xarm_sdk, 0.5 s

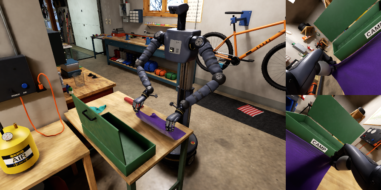R 585 -4 122, 39 1 -92, 92 3 39, 0, tips 15 43 125, 23 51 126, 4 50 125, -13 47 122, -28 49 109. L 585 336 123, 40 6 -92, -92 3 -40, 0, tips 15 -45 124, 23 -51 126, 6 -50 126, -13 -47 122, -28 -49 110. Base. Camera 1371 953 926, -59 -66 -46, -74 68 -2
right.set_servo_cartesian([585.4, -4.0, 122.1, 156.8, 0.0, 92.0])
right.set_gripper_position(0)
right.move_thumb(15.0, 42.8, 124.7)
right.move_index(22.6, 51.3, 126.0)
right.move_middle(3.8, 50.1, 125.4)
right.move_ring(-12.8, 47.3, 121.9)
right.move_little(-27.7, 48.7, 109.3)
left.set_servo_cartesian([585.3, 336.0, 123.1, -156.7, 3.7, -90.2])
left.set_gripper_position(0)
left.move_thumb(14.6, -44.6, 123.8)
left.move_index(22.5, -51.0, 125.9)
left.move_middle(6.1, -50.3, 126.4)
left.move_ring(-12.8, -47.0, 121.9)
left.move_little(-28.0, -48.6, 109.7)
base.move(0.0, 0.0, 0.0)

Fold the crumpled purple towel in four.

right.set_servo_cartesian([596.6, -4.2, 117.1, 158.0, 0.0, 92.0])
right.move_thumb(19.0, 74.9, 108.1)
right.move_index(19.0, 32.2, 117.3)
right.move_middle(4.9, 41.4, 121.0)
right.move_ring(-12.8, 48.1, 121.9)
right.move_little(-27.7, 49.4, 109.3)
left.set_servo_cartesian([596.6, 335.5, 117.8, -157.4, 3.8, -90.2])
left.move_thumb(18.8, -73.5, 108.9)
left.move_index(19.0, -31.9, 117.1)
left.move_middle(4.8, -37.8, 119.7)
left.move_ring(-12.8, -47.3, 121.8)
